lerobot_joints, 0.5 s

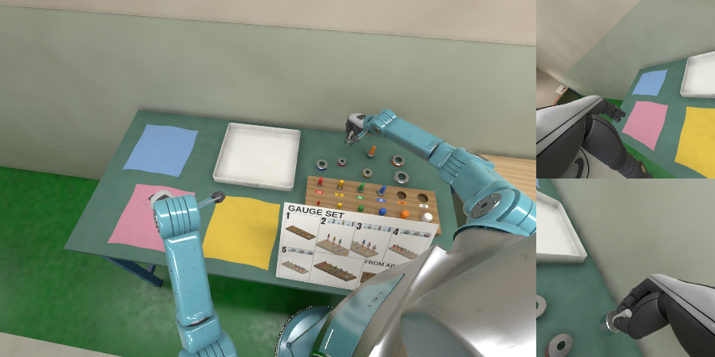R joints 13 53 -13 63 36 -38 28, 452 -620 950, 5 -5 -100, 84 -53 7, 4, tips 16 37 124, 21 57 125, 4 55 126. L joints 50 1 -29 91 7 -101 29, 559 83 1191, 0 0 -100, -100 0 0, 96, tips 15 12 123, 21 -106 124, 4 -106 125. Torso joints 498. Base. Camera 201 138 1834, 35 -38 -86, -75 -66 -2
{"right_j1.pos": 13.5, "right_j2.pos": 52.6, "right_j3.pos": -12.6, "right_j4.pos": 62.6, "right_j5.pos": 36.5, "right_j6.pos": -38.3, "right_j7.pos": 28.3, "right_grip.pos": 5, "right_thumb_x.pos": 15.6, "right_thumb_y.pos": 36.6, "right_thumb_z.pos": 123.6, "right_index_x.pos": 20.9, "right_index_y.pos": 57.1, "right_index_z.pos": 125.2, "right_middle_x.pos": 4.1, "right_middle_y.pos": 55.0, "right_middle_z.pos": 125.6, "left_j1.pos": 50.4, "left_j2.pos": 1.0, "left_j3.pos": -28.8, "left_j4.pos": 90.6, "left_j5.pos": 6.8, "left_j6.pos": -100.7, "left_j7.pos": 29.3, "left_grip.pos": 100, "left_thumb_x.pos": 15.1, "left_thumb_y.pos": 12.0, "left_thumb_z.pos": 123.1, "left_index_x.pos": 21.2, "left_index_y.pos": -105.6, "left_index_z.pos": 124.2, "left_middle_x.pos": 4.1, "left_middle_y.pos": -106.2, "left_middle_z.pos": 125.3, "t1.pos": 498.4, "forward.pos": 0.0, "left.pos": 0.0, "turn_left.pos": 0.0}

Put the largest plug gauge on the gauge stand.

{"right_j1.pos": 0.0, "right_j2.pos": 64.1, "right_j3.pos": -12.6, "right_j4.pos": 70.9, "right_j5.pos": 63.7, "right_j6.pos": -28.8, "right_j7.pos": 6.2, "right_grip.pos": 0, "right_thumb_x.pos": 17.1, "right_thumb_y.pos": 55.1, "right_thumb_z.pos": 116.6, "right_index_x.pos": 20.1, "right_index_y.pos": 44.6, "right_index_z.pos": 120.1, "right_middle_x.pos": 4.6, "right_middle_y.pos": 47.5, "right_middle_z.pos": 121.6, "left_j1.pos": 50.4, "left_j2.pos": 1.1, "left_j3.pos": -28.8, "left_j4.pos": 90.7, "left_j5.pos": 6.8, "left_j6.pos": -100.7, "left_j7.pos": 29.3, "left_grip.pos": 100, "left_thumb_x.pos": 15.1, "left_thumb_y.pos": 12.0, "left_thumb_z.pos": 123.1, "left_index_x.pos": 21.2, "left_index_y.pos": -105.6, "left_index_z.pos": 124.2, "left_middle_x.pos": 4.1, "left_middle_y.pos": -106.2, "left_middle_z.pos": 125.3, "t1.pos": 498.4, "forward.pos": 0.0, "left.pos": 0.0, "turn_left.pos": 0.0}
